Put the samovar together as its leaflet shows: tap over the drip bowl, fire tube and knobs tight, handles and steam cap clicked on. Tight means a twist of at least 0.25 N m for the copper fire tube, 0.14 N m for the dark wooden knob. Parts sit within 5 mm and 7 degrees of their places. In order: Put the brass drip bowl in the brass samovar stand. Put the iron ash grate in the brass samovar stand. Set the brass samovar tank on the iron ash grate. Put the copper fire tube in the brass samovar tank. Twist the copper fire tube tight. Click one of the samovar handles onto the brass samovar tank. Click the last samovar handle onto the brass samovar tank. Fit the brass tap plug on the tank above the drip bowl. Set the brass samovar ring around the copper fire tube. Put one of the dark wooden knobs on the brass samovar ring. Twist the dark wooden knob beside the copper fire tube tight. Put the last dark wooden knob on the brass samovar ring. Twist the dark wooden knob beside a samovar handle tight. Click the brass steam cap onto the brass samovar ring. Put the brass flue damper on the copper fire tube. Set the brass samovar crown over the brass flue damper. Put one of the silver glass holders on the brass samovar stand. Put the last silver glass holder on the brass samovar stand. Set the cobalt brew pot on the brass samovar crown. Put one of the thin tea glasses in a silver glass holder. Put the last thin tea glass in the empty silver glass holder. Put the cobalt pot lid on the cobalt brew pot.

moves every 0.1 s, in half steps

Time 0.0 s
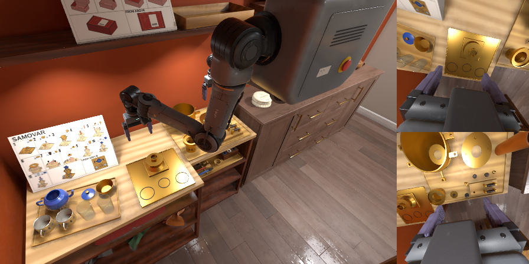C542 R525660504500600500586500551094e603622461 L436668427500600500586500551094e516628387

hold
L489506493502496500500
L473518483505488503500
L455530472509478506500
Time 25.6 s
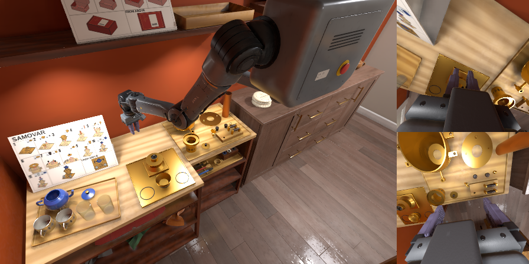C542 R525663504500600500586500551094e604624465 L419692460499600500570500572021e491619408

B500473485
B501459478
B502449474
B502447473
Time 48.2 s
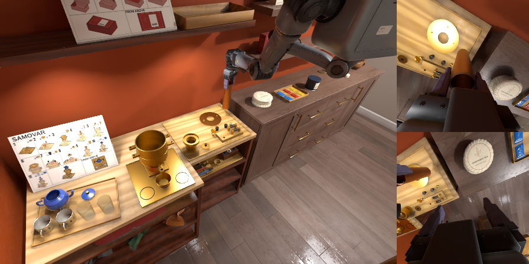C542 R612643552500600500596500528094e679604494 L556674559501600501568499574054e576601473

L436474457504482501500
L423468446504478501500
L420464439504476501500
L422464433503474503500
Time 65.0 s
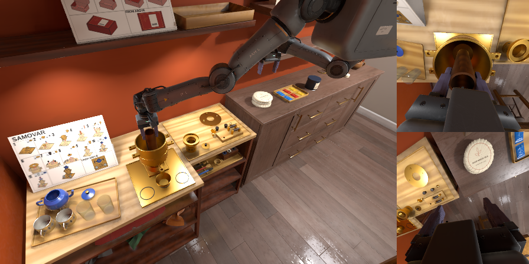C542 R612643551500600500596500528094e679604494 L446677436500600500597500526053e524588423

L498500501500606500500
L498500501500604500500
L498500501500604500500
L498500501500602500500
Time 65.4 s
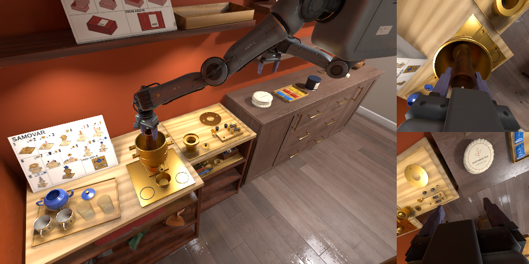C542 R612643551500600500596500528094e679604494 L446677436500600500585500447053e518580422

L498500501500586500500
L498500501500566500500
L498500500500536500500
hold
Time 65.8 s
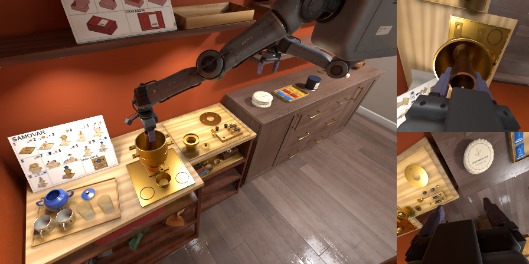C542 R612643551500600500596500528094e679604494 L446677436500600500549500413053e515577423

hold
L498500501500498500510
hold
hold
hold
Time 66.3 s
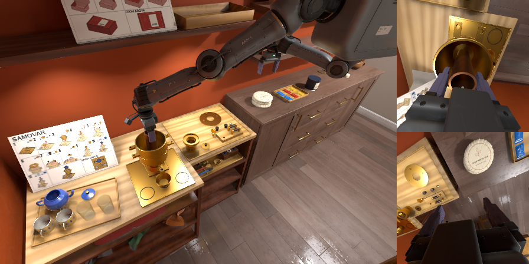C542 R612643551500600500596500528094e679604494 L446677436500600500548500413061e515577423

L500500500
hold
L500500500500496500500
L500500500500484502500e507510496
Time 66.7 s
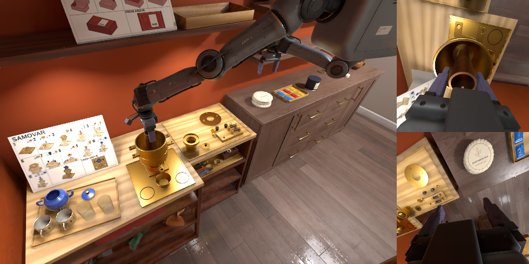C542 R612643552500600500596500528094e679604494 L445677436500600500551500414063e515577423

L500500500500466502500
L500500500500434500500e516518496
L500500502500406500500
L502500500500396500500
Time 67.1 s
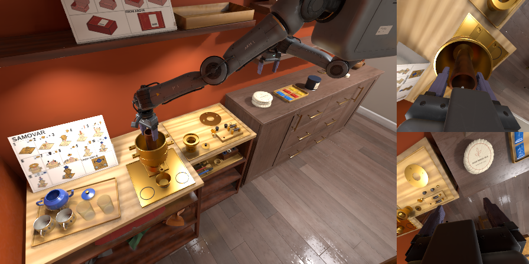C542 R612643551500600500596500528094e679604494 L446677436500600500589500455063e518581422

L500500498500394500500
L498500500500394500500e529532509
L500500502500394500500
L502502500500394500500
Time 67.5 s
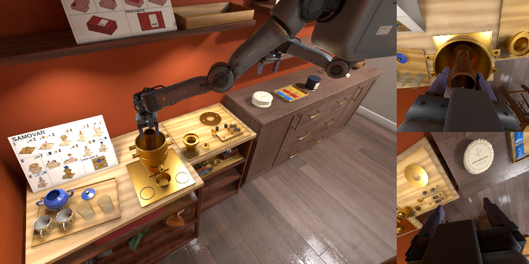C542 R612643552500600500596500528094e679604494 L445677436500600500594500534063e524587423

L500500500500394500500
L500500500500394500500
L500500500500394500500
L500500500498394500500
